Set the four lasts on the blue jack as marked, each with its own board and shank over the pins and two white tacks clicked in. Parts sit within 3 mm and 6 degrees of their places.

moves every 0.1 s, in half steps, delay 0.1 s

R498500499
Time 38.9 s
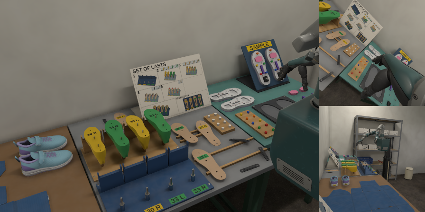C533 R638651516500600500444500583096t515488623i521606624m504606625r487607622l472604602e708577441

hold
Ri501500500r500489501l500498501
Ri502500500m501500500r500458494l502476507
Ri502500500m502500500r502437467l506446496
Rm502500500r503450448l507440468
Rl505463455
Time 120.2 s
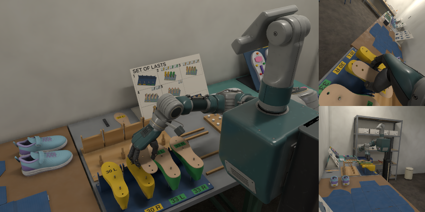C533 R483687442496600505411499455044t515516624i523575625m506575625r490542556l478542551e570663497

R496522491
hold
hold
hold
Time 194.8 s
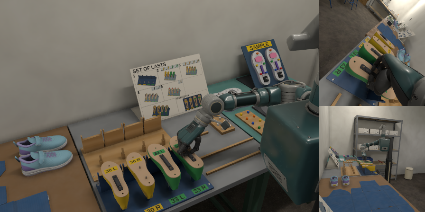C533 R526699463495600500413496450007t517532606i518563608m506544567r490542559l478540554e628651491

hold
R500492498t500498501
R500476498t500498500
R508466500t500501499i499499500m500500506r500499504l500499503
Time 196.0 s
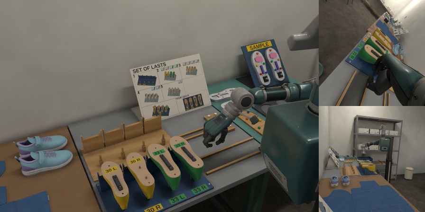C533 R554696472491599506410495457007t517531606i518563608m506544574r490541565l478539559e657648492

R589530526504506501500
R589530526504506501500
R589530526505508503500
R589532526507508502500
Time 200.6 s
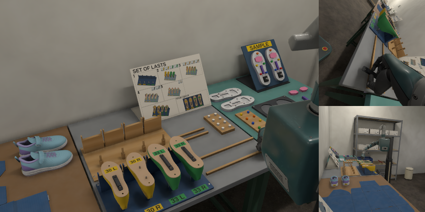C533 R612720491488597519404494473004t518533606i519560608m506544567r490542560l479540554e709645459

hold
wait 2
B500501501
B499505509
B497513525
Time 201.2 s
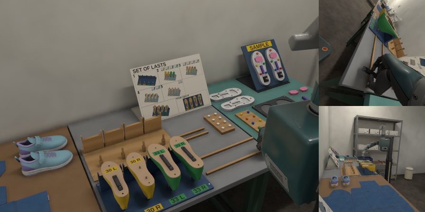C533 R612720491488597519404494472004t518533606i519560608m506544567r490542560l479540554e709644459

B494522542
B491529556
B490534563
B490535566
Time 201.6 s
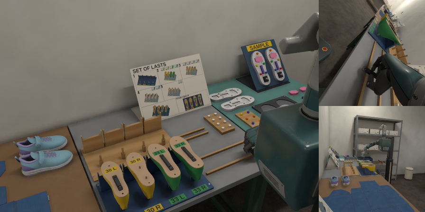C533 R593720487486597517408494462004t518533606i519560608m506544567r490542560l479540554e692644466

B491533562
B492528555
B494521542
B496513525
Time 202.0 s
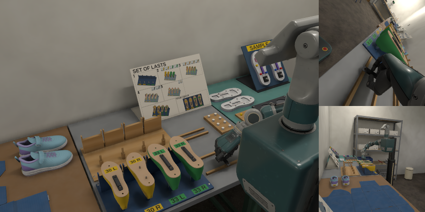C533 R561720475483597515417494445004t518533606i519560608m506544567r490542560l479540554e663644473

B498504508
hold
hold
hold
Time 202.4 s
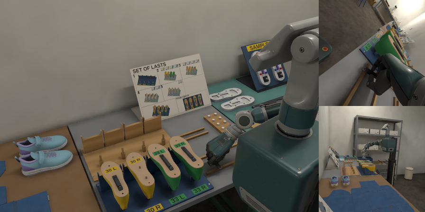C533 R555720472482597514419494441004t518533606i519560608m506544567r490542560l479540554e657644474

hold
hold
hold
hold
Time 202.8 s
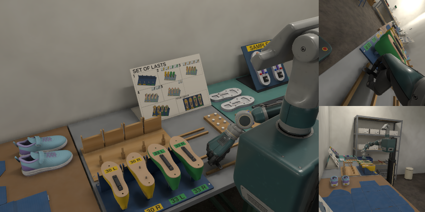C533 R554720472483597514419494441004t518533606i519560608m506544567r490542560l479540554e657644474

R500478498
R497454497
R487430491
R474416486500502498500
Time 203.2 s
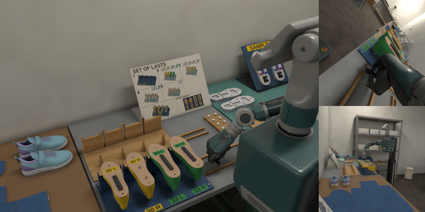C533 R554715472482597514419494441004t518533606i519560608m506544567r490542560l479540554e658643474

R453418477497502495500
R432426470495504495500
R418440463494504493500t501506497i501495498m500501498r500501498l500501498e422500543
R413452458494504493500e408496544
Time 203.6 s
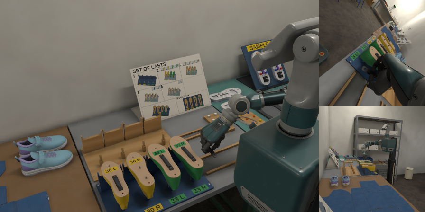C533 R545698468485598512418495443004t518533606i519560608m506544567r490542560l479540554e651641479

R408462456494506493500i501494497m500500497r500501497l500501498
R406470456495506495500
R404476457495506495500t500505498m500501498l500500499
R404482455494506493500
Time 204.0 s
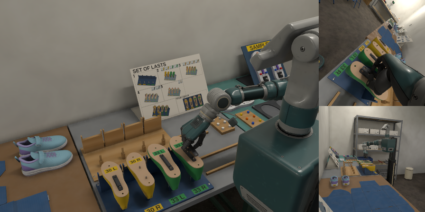C533 R525689459491599508416496446003t519534606i519560608m506544564r490543557l478542552e629641488

R403488453492506494500
R402494455492506494500e388500500
R404500455495504495500e390500491
R404506455495504495500e394506482
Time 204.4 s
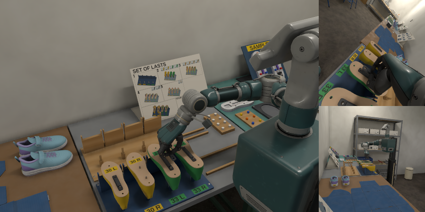C533 R504687449497600502413498450004t519534606i519560608m506545563r490543557l478541552e603642490

R410518457493506496500e405512475
R422530462495506495500
R448534474
R474532486498502500500
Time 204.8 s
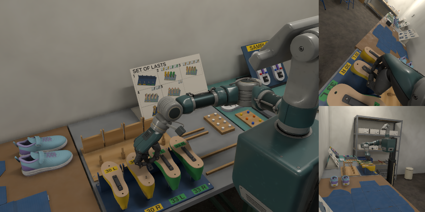C533 R485690440501600498411500454004t519534606i519560608m506545563r490543557l478541552e581643485

R493520496
hold
hold
hold
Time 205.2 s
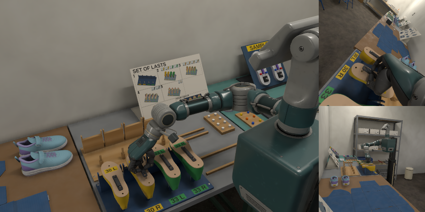C533 R481695439501600496411500454004t519534606i519560608m506545563r490543557l478541552e578646483

hold
R501502498502498501500
R501504498505496503500
R503506497505496505500
R503506497505496505500
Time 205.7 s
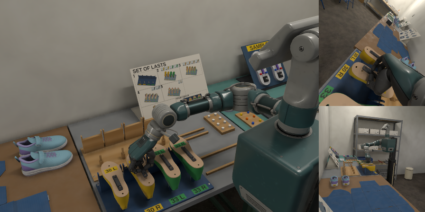C533 R482695439500600498412499453004t519534606i519560608m506545563r490543557l478541552e579646483

R501506498
R500508498
R500510498
R499510496
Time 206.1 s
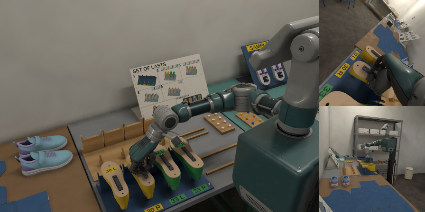C533 R482697439498600500413498451004t519534606i519560608m506545563r490543557l478541552e579647483

R499510496
R499510496
R500506498
R500500498
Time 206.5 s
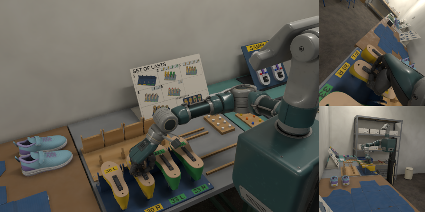C533 R482699439498600500413498452004t518534606i519560608m506545563r490543557l478541552e579648483

hold
hold
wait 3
R501500498t500504499r500501499l500500499
Rt500502500i500497499r500500499
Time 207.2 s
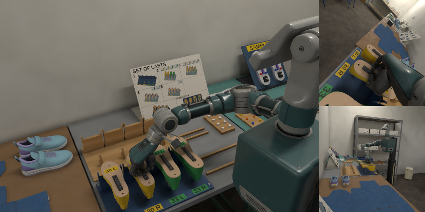C533 R482699439498600500413498451004t518534606i519560608m506545563r490543557l478541551e579648483

Rt500499500i500501500r500499500l500500501
Rr500500501l500500501
Rt500498500i500502500
Rt500497501i500503500
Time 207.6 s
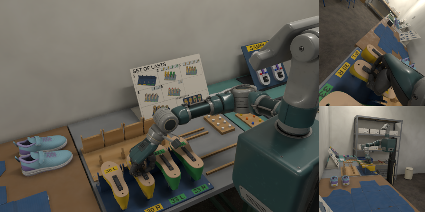C533 R482699439498600500413498452005t518533606i519561608m506545563r490543557l477541552e579648483

Rt500497500m500499503r500499502l501499502
Ri499502500m500499506l501498503
R500498498m500500506r500497504l501497504
R500486498m500500506r500498504l501498503
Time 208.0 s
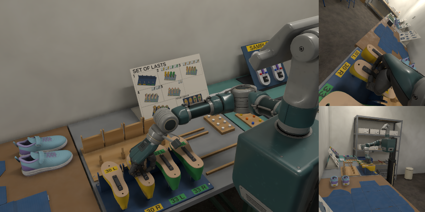C533 R482699439498600500413498452009t518530606i518564608m506544567r490542559l478540554e580648483

R500468498m500499505r500498504l501499503
R499460496m500499504r500500502
R499464496m500500502r500500502
R499476496m500500501r500500502l500500501
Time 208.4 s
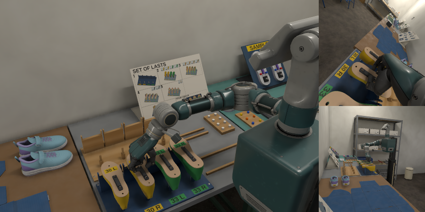C533 R482693439498600500412498452009t518530606i518564608m506543573r490540563l479538557e579646483

Rr500500502
Rl500501501
Rr500501501
Rl500501501
Rt500498503i500502504m500500502
Rt500490511i499512512m499500514
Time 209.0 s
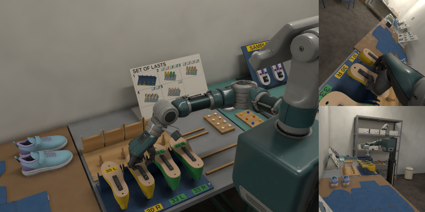C533 R482691439498600500413498452009t518530606i518564608m506543574r490540566l478539559e579644484

R500498498t501475518i501526517m498515537
Rt498465513i505535511m499547546
Rt498470505i506524503m501559533
Rt497482499i505510499m502541512
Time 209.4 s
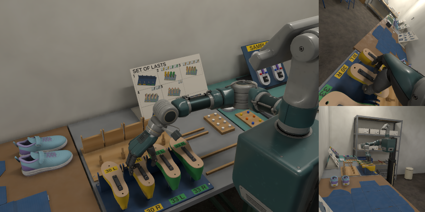C533 R482690439498600500413498452071t517500624i520598626m504572621r490540566l478539559e579644484

Ri502505499m501522501
Ri501504499
Rm500505500
hold
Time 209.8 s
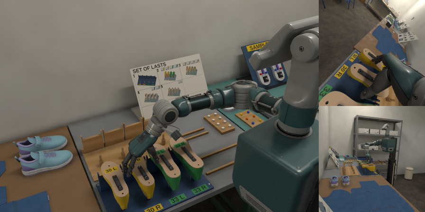C533 R482690439498600500413498452096t515488623i523606624m506606625r490540566l478539559e579644484

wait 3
R510488506500502500500t500509502i500492502m500496500
R523478519500504500500t500515502i500487502m500491500
R543476538500508500500t500516501i500486501m500488500
R560482555501510498500t500511500i500490500m500488500
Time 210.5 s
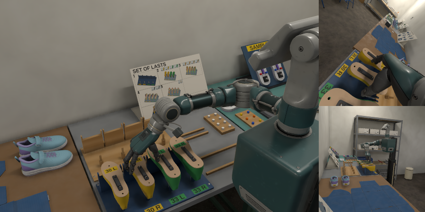C533 R484688441498600500412498453089t515496625i523598626m506602625r490540566l478539559e582643485

R568490565500510498500t500510499i500491499m500488500e584490522
R571496568500512500500t500512500i500490500m500488500e591490518
R572500570500512500500t500513500i500489500m500488500e587494511
R571502568500512498500t500511500i500488500m500488500e586496505
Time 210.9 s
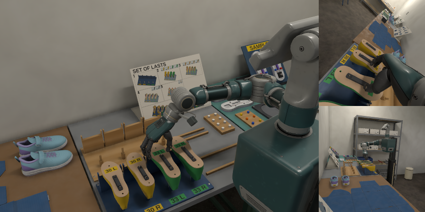C533 R499686455498600501408499460059t515511624i523584625m506586625r490540566l478539559e600641489

R571506566500512498500t500509500i500488500m500488500e587494500
R571506568501512498500t500509500i500487500m500488500e583498495
R573508568501512498500t500508500i500494500m500490500e584496491
R571508568500512500500t500503500i500495500m500494500
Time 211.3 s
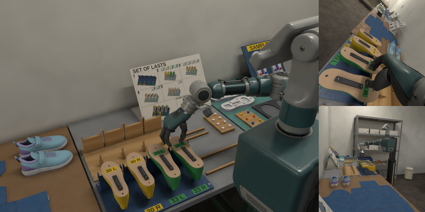C533 R515687471499600501405499469031t515524625i523569626m506571626r490540566l478539559e619640489

R571510568500512500500m500499500
R571512568500512498500t500503499i500496499m500498499
R571512568500512498500t500502500i500499500m500499500
R571514568500512498500t500503499i500499499m500498499
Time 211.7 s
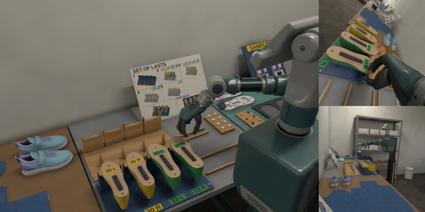C533 R531689487499600501402499478021t515528624i523563626m506565625r490540566l478539559e636639486

R571514568502512500500t500506499i500497499m500497499r500500498l501500498
R571516566500512500500t499500500i500501500m501500500r500499500l501500500
R571518566500512500500t500498501m500501501r500500501e541490481
R571518568500512498500t500497501l500500501
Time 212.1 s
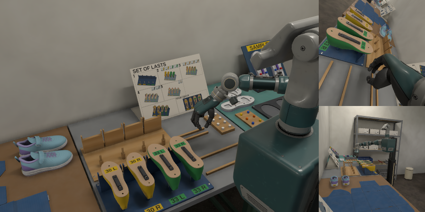C533 R546692502499600500401499487014t515533623i523561625m506562624r490540565l479539558e648639481

R571518568501512498500
R571522566502512500500
R568526565500512500500
R568528565500512498500
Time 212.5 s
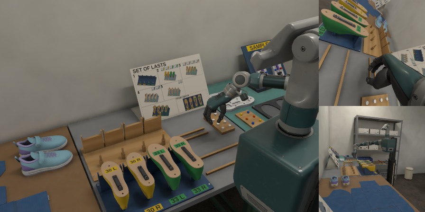C533 R562697518500600500400500496019t515530624i523564625m506564625r490540566l479539559e654638477

R568530565500512498500
R566534564500512500500
R560540557502510500500e494510501
R552544549502508500500e489512505
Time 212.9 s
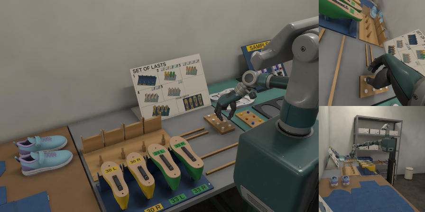C533 R577704533500600499400500505019t515530624i523564625m506564625r490540566l479539559e656640476

R535542530502506500500
R516534512
R505516503
hold
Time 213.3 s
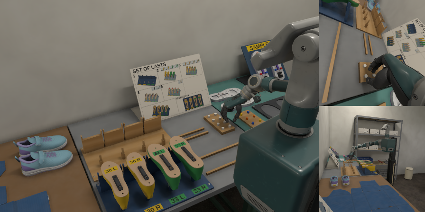C533 R585714540500600500400500509019t515530624i523564625m506564625r490540566l479539559e654642476

hold
hold
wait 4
R497514497
R497528497
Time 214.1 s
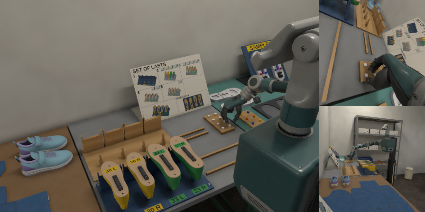C533 R585714541500600500400500509019t515530624i523564625m506564625r490540566l479539559e654643476

R499532496
R501524498
R500514498
hold
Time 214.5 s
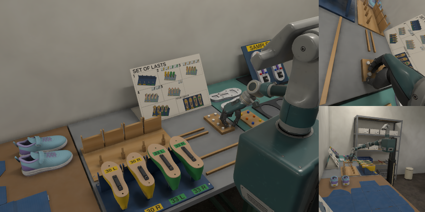C533 R585721541500600500400500509019t515530624i523564625m506564625r490540566l479539559e652645477

hold
Rt500503500i500498500m500497500
Rt500506500i500495500m500495500
Rm500495500
Rt500505500i500495500m500495500
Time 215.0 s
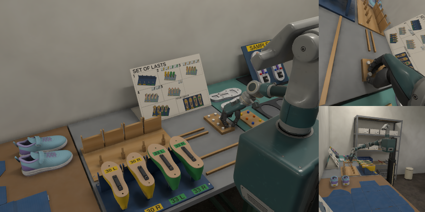C533 R585721541500600500400500509012t515533625i524561625m506560626r490540566l479539559e652646477

Rt500505500i500495500m500495500
Rt500501500i500495500m500494500
Rt500504499i500499500m500498499
Rt501509497i499498499m500498498r500500498l500500499
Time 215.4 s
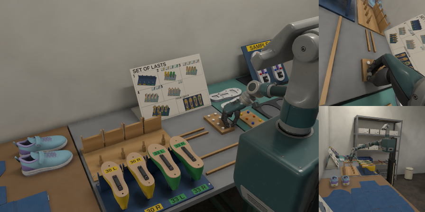C533 R585721541500600500400500509007t515534625i524556626m506556626r490540566l479539559e652646477

Rt501514495i499496498m500496497r500500497l500500497
Rm500495497l501500497
Rt501512496i499493497m500494497r500500497
Rr500500497l501501498
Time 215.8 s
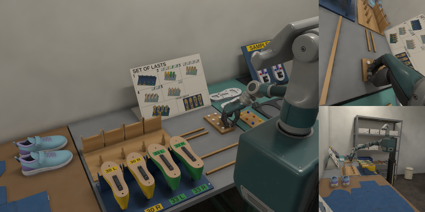C533 R585721541500600500400500509005t515537624i524557626m506557625r490540563l479539557e652646477

Rr500500497l500500498
Rr500500497l500500498
Ri498494498r500500497l500500498
R499496496
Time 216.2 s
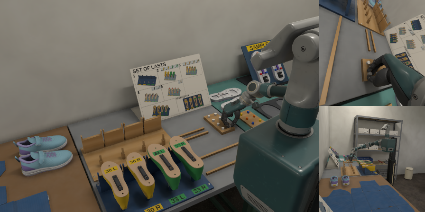C533 R585721541500600500400500509005t515537624i524557625m507556625r490540560l479540554e652646477

R499486496r500501498l500501498
R499472494
R491452490498500500500
R482436480r499501499l500501499
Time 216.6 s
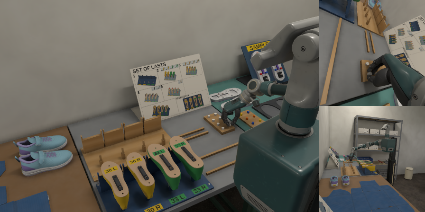C533 R585717540500600500400500509005t515537624i524557625m507557625r491541558l479541552e653645476

R463432460500498500500
R448436441500496500500e517472494
R437446432500496500500r500501499e506478500
R433452431500496500500e502482501
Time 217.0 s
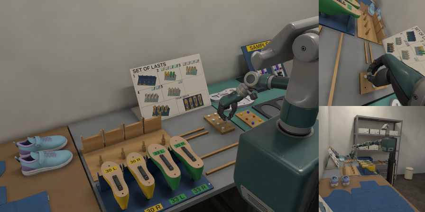C533 R576703531500600500400500508005t515537624i524557625m507557625r490542557l478542551e657639475

R432460427500496500500
R431464425498494500500
R429468423499494502500
R427470424500496502500
